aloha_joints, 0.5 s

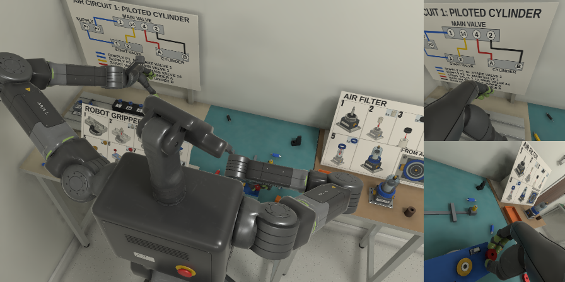R joints 60 34 -93 125 32 -115 132, 343 -150 84, 0 0 -100, 70 -72 -1, 17, tips 15 30 125, 24 62 125, 6 62 125, -10 43 56, -22 42 51. L joints -41 124 21 111 49 -23 125, 531 303 271, 29 -51 -81, -86 -50 0, 96, tips 15 12 123, 21 -106 124, 4 -106 125, -13 -107 122, -28 -104 102. Torso joints 379. Base. Camera -355 -198 1159, 61 19 -77, 30 -95 0
[-0.718, 2.164, 0.371, 1.934, 0.847, -0.410, 2.176, 1.00, 0.015, 0.012, 0.123, 0.021, -0.106, 0.124, 0.004, -0.106, 0.125, -0.013, -0.107, 0.122, -0.028, -0.104, 0.102, 1.043, 0.595, -1.619, 2.185, 0.554, -2.007, 2.308, 0.18, 0.015, 0.030, 0.125, 0.024, 0.062, 0.125, 0.006, 0.062, 0.125, -0.010, 0.043, 0.056, -0.022, 0.042, 0.051, 0.379, 0.000, 0.000, 0.000]

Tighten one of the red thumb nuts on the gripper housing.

[-0.722, 2.162, 0.373, 1.933, 0.842, -0.411, 2.178, 1.00, 0.015, 0.012, 0.123, 0.021, -0.106, 0.124, 0.004, -0.106, 0.125, -0.013, -0.107, 0.122, -0.028, -0.104, 0.102, 1.066, 0.593, -1.644, 2.182, 0.570, -1.995, 2.326, 0.30, 0.015, 0.023, 0.125, 0.024, 0.069, 0.126, 0.006, 0.069, 0.126, -0.010, 0.042, 0.058, -0.022, 0.042, 0.051, 0.380, 0.000, 0.000, 0.000]
